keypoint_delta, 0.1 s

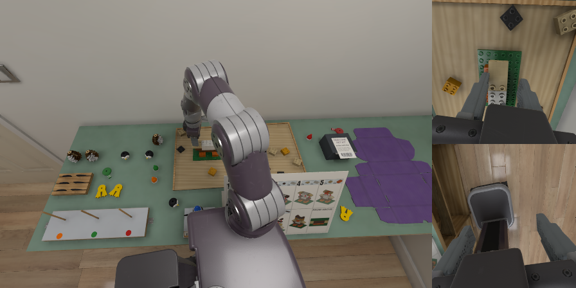R 388 629 -178, 0 100 0, 16 0 -99, 94. L -92 752 518, 0 100 1, 9 -1 100, 44. Base. Head 81 57. Camera 868, 0 84 55, 100 0 0

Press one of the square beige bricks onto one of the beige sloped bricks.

R500500500 L475490528524500499479500501 B500500500 E499500
